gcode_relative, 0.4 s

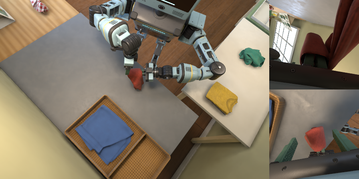R 545 -62 249, 0 1 -100, -94 -33 0, 90. L 522 -12 154, 29 -93 -23, 94 32 -8, 5. Base. Camera 981 25 1041, -37 0 -93, -34 93 14

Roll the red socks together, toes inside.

T2 G91 G1 X0.6 Y0.5 Z-0.7 A7.3 B-19.4 C-5.8 S0.0
